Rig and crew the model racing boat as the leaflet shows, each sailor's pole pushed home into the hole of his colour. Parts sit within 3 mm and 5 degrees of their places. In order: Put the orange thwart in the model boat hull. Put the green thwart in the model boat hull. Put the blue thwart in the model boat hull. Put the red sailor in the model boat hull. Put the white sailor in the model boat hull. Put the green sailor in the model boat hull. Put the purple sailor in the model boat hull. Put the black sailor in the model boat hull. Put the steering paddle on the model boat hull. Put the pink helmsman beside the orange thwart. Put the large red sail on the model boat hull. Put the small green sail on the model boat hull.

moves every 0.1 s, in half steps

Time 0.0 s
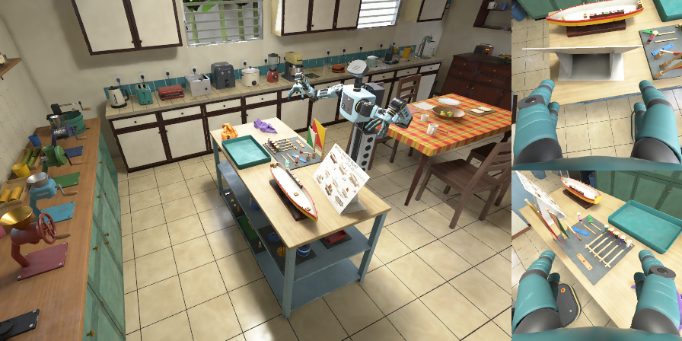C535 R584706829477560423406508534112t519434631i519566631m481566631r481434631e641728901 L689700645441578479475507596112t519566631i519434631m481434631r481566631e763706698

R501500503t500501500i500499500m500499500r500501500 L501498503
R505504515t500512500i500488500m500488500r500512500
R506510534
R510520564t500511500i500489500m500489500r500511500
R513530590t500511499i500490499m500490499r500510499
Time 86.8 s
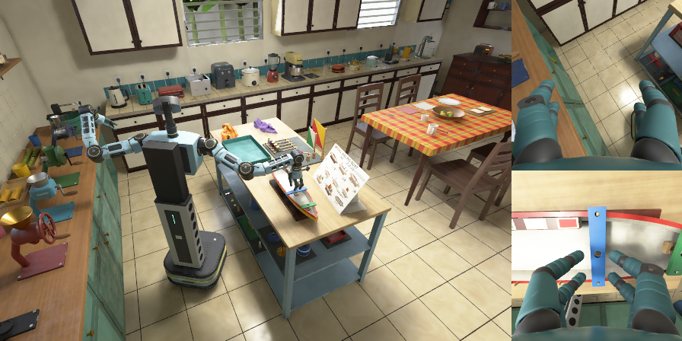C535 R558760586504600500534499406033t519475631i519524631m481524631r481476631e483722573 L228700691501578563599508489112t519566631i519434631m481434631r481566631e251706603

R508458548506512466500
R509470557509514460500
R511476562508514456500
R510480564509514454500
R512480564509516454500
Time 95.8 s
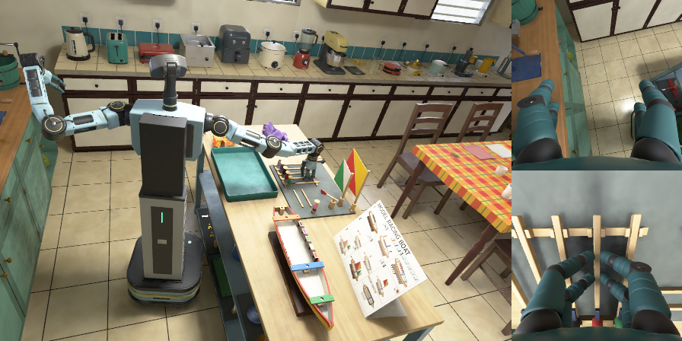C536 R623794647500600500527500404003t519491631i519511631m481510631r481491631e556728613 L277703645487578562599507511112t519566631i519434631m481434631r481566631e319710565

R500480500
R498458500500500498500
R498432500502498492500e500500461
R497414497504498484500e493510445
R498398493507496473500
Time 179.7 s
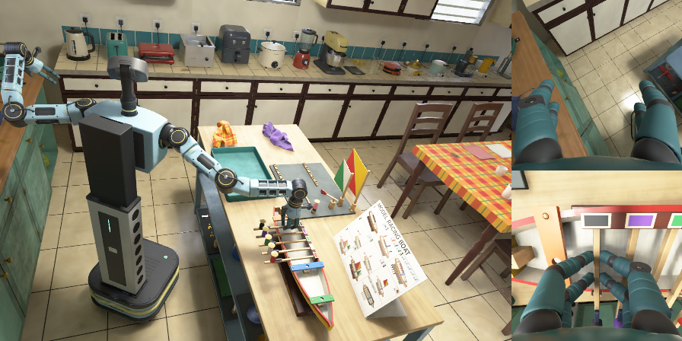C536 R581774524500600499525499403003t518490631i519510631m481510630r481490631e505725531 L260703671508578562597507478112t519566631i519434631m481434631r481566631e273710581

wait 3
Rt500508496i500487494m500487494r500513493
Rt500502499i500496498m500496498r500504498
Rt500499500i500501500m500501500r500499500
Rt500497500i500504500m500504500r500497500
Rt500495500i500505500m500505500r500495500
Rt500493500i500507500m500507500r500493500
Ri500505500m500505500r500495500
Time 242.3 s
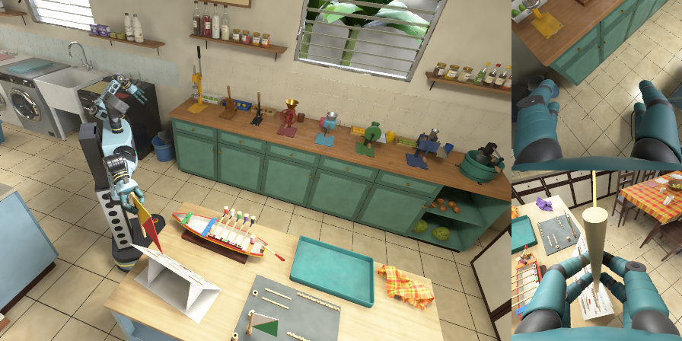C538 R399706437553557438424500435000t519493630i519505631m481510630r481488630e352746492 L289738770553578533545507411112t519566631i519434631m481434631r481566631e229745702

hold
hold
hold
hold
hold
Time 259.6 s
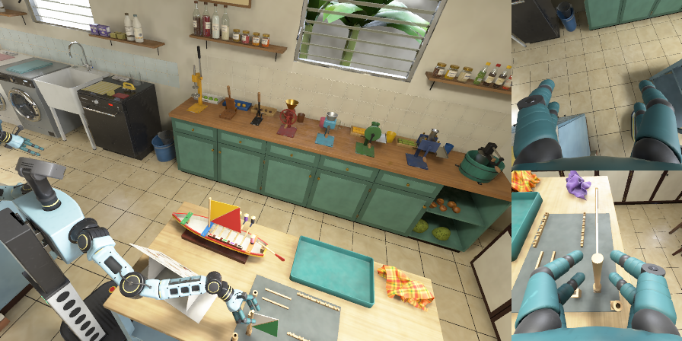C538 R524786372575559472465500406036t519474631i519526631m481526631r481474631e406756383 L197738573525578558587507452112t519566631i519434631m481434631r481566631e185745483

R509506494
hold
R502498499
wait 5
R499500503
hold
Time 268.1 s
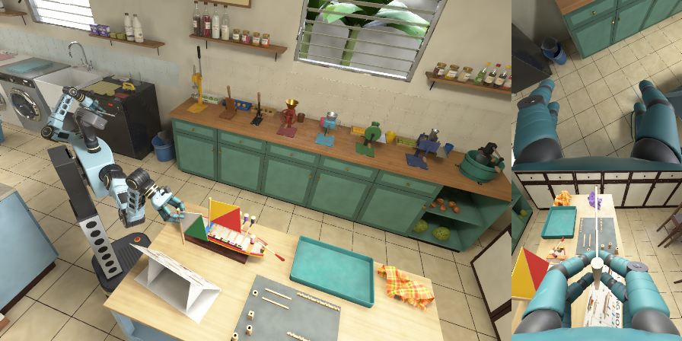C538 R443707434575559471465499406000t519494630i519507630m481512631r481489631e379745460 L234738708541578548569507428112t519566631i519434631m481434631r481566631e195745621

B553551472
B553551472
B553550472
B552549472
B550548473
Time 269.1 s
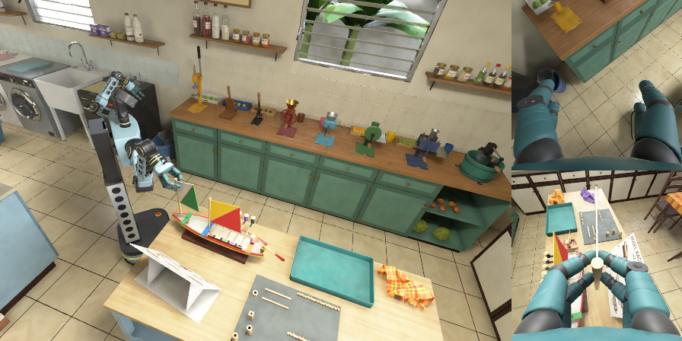C538 R431707478568559457447499415000t519494630i519507630m481512631r481489631e373745517 L280738789550578538553507416112t519566631i519434631m481434631r481566631e225745712

B538537480
B535534482
B532531483
B529528484
B526525486
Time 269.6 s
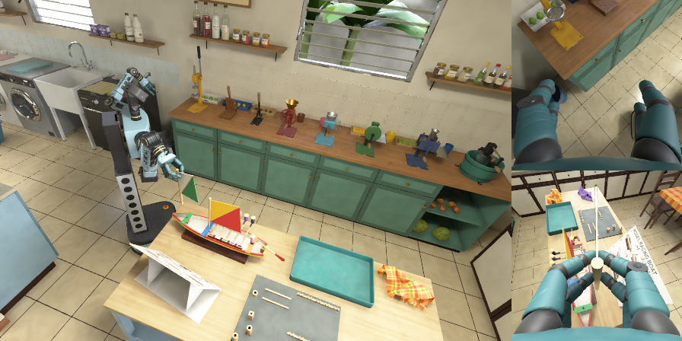C538 R429707494565559452441499419000t519494630i519507630m481512631r481489631e374745537 L299738814552578535548507412112t519566631i519434631m481434631r481566631e240745742

B522522488
B518519490
B515515492
B511511494
B507507496
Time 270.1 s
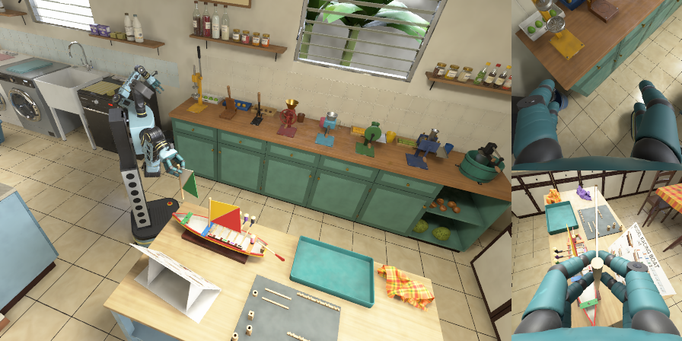C538 R428707502563559450439499421000t519494630i519507630m481512631r481489631e374745548 L309738825553578533545507411112t519566631i519434631m481434631r481566631e248745757

B504504498
hold
hold
hold
hold
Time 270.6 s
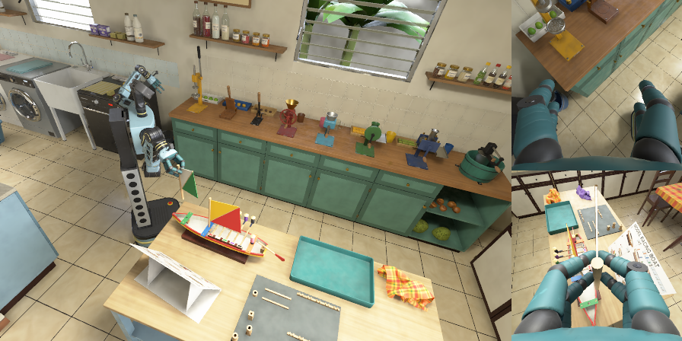C538 R428707501563559450438499421000t519494630i519507630m481512631r481489631e375745549 L309738825553578533545507411112t519566631i519434631m481434631r481566631e249745759

hold
R499524509500496500500
R498552518500490500500
R498586527501484502500
R496610534501480502500
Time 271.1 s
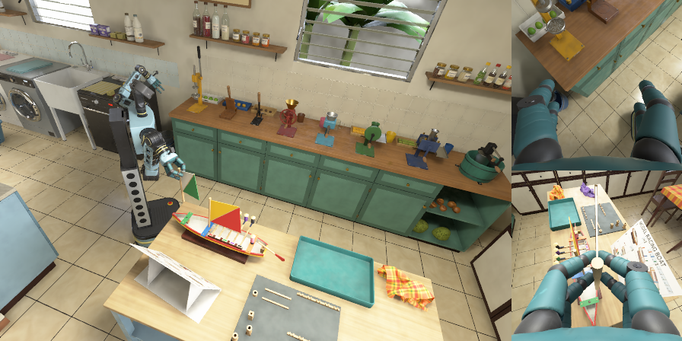C538 R428716504566559453443499418000t519494630i519507630m481512631r481489631e371752549 L309738825553578533545507411112t519566631i519434631m481434631r481566631e249745758

R496626538501478502500e432606512
R495634543503476501500t500511495r500524486e426608521
R494636543503476501500
R494634543503474501500
R496624538503478501500
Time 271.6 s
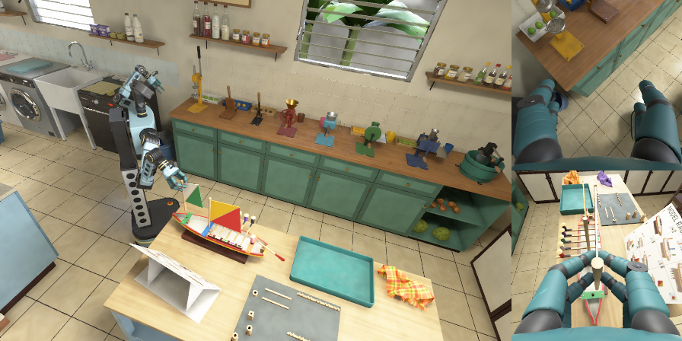C538 R427743513572559464456498410000t519494630i519507630m481512631r481490631e358775554 L309738825553578533545507411112t519566631i519434631m481434631r481566631e249745759

R497608531503482501500
R500582522503486501500
R501558513
R500536506
R499522503
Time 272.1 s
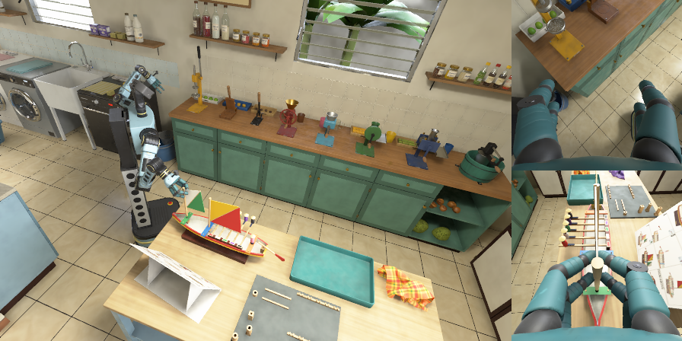C538 R427758516574560470463499407000t519494630i519507630m481512631r481490631e351786561 L309738826553578533545507411112t519566631i519434631m481434631r481566631e249745759

hold
R500504500
hold
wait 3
R500504500501502502500
R500506500
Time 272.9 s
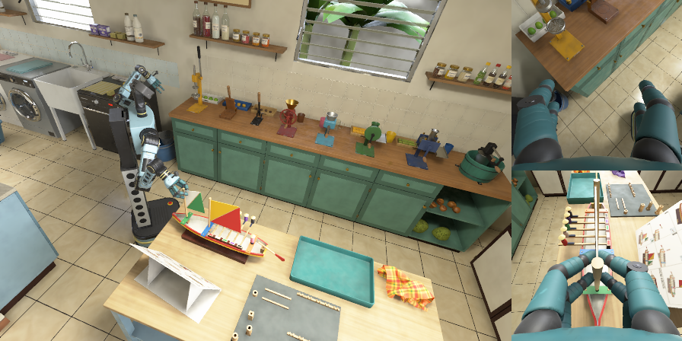C538 R427759516573561470463499407000t519494630i519507630m481512631r481490631e350786561 L309738826553578533545507411112t519566631i519434631m481434631r481566631e249745759

R502510499501504502500
R501510497
R499512498500504500500
R500512500
R500512500
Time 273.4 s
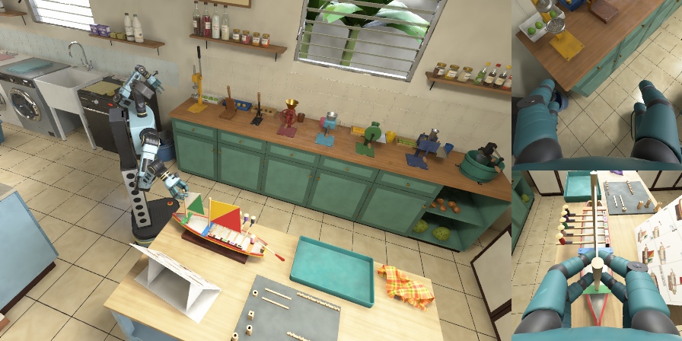C538 R427761516573561468461499408000t519494630i519507630m481512631r481490631e349787562 L309738826553578533545507411112t519566631i519434631m481434631r481566631e249745759

R500512500
R500514500
R500514500
R500512500
R503508501
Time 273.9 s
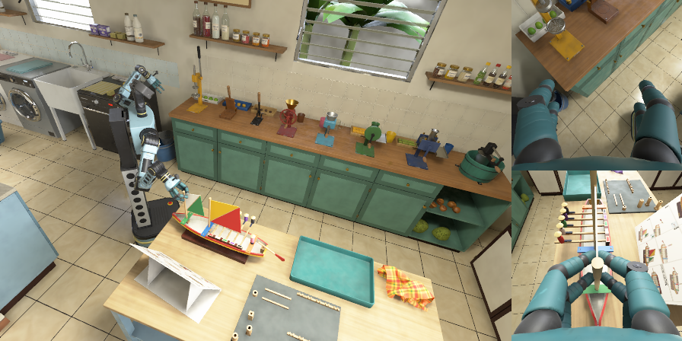C538 R427764516572561468460499408000t519494630i519507630m481512631r481490631e348789564 L309738826553578533545507411112t519566631i519434631m481434631r481566631e249745759

R503506501
hold
R500502500
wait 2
R500502500
R498506501
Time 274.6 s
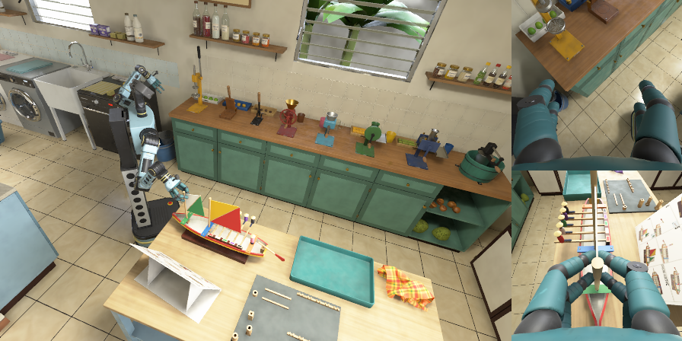C538 R427765516573561468460499408000t519494630i519507630m481512631r481490631e348789564 L309738826553578533545507411112t519566631i519434631m481434631r481566631e249745759

R498510501
R500514500
R500514500
R500514500
R500514500
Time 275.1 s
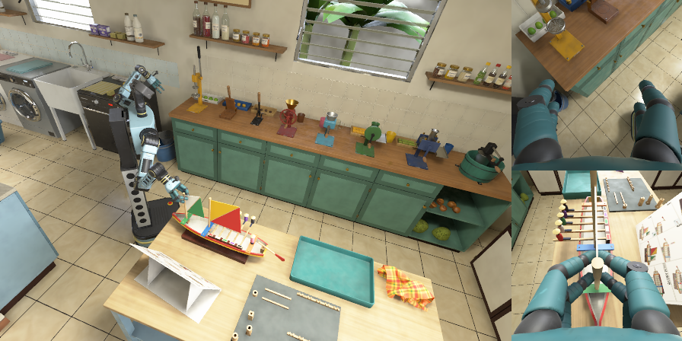C538 R426767516573561468460499408000t519494630i519507630m481512631r481490631e347790565 L309738826553578533545507411112t519566631i519434631m481434631r481566631e249745759

R501516502
R501516502
R500514500i500481489r500525485
R502514499e502508510
R502512499
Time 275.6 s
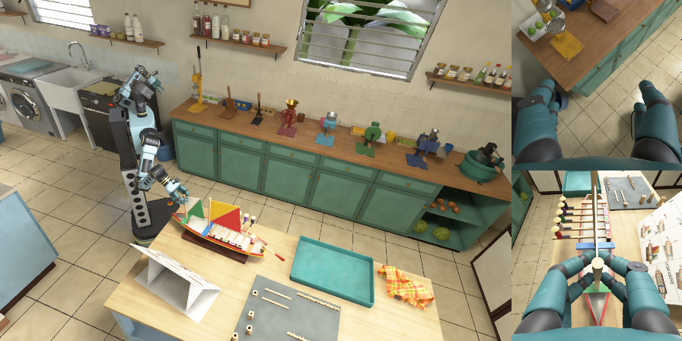C538 R427771516573561468461499408000t519494630i519507630m481512631r481490630e346792567 L309738826553578533545507411112t519566631i519434631m481434631r481566631e249745759

R500510500
hold
R500500500
hold
hold
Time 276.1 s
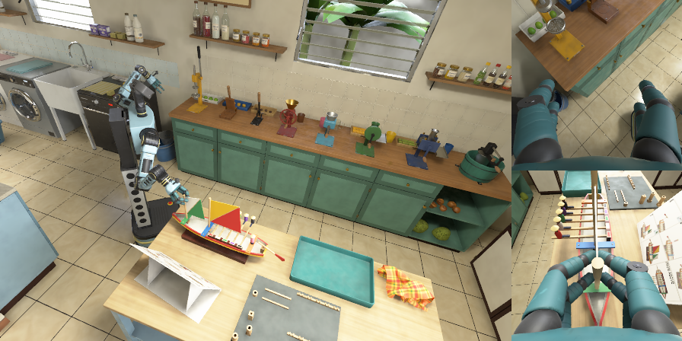C538 R426771516573561468460499408000t519494630i519507630m481512631r481490630e346793568 L309738826553578533545507411112t519566631i519434631m481434631r481566631e249745758

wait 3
Rt499510496i500482490m500480490r500522487
Rt500504498i500492496m500490496r500511495
Rt500499500i500501500m500501500r500499500
Rt500497500i500503500m500503500r500497500
Rt500496500i500504500m500504500r500496500
Rt500485500i500514500m500512499r500487500
Rt500482500i500517500m500514499r500485500
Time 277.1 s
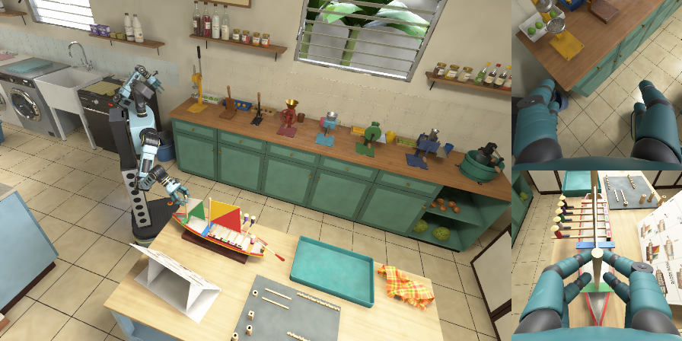C538 R427771516573561468460499408015t519484631i519515631m481520631r481481631e346792568 L309738826553578533545507411112t519566631i519434631m481434631r481566631e249745758

Rt500486500i500514500m500509499r500490500
Rm500504500
Ri500503500
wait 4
R502500499
hold
hold
hold
R483488507t500491500i500509500m500508500r500491500
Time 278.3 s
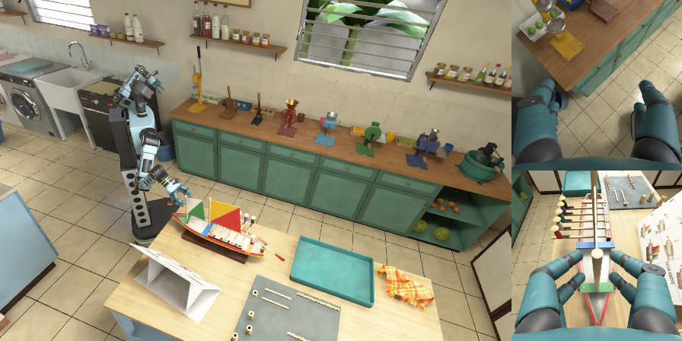C538 R427771516573561468460499408036t519474631i519526631m481526631r481474631e346792568 L309738826553578533545507411112t519566631i519434631m481434631r481566631e249745758

R465472514t500488500i500512500m500512500r500488500
R444462522
R428458529
R413462535r500497500
R403470537m500501500e443500514
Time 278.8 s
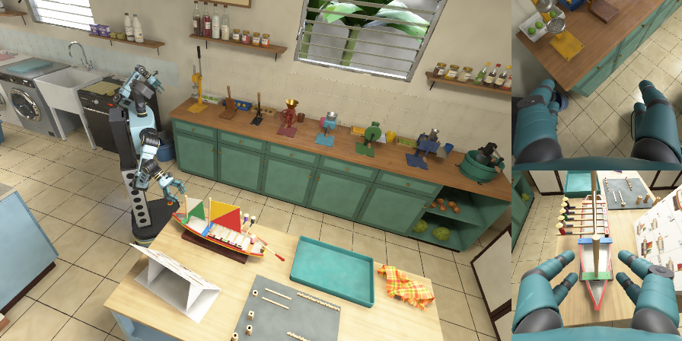C538 R415764521573561468460499408059t519462631i519537631m481538631r481463631e343793569 L309738826553578533545507411112t519566631i519434631m481434631r481566631e249745758

R404476536e420490515
R413482530e410482517
R433486522e424480515
R455492516e444484511
R474494510e466490507
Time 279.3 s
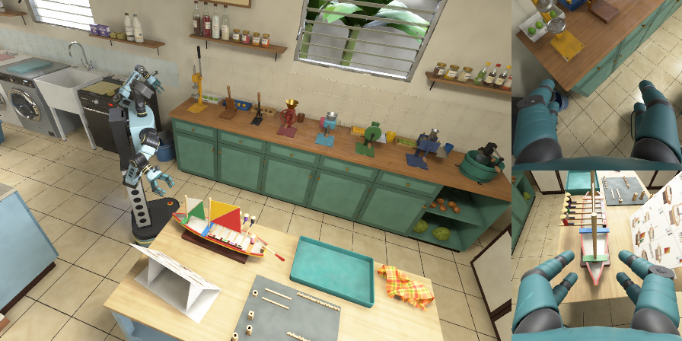C538 R398760527573561468460499408059t519462631i519538631m481538631r481462631e327790572 L309738826553578533545507411112t519566631i519434631m481434631r481566631e249745758

R487498505
hold
hold
hold
hold
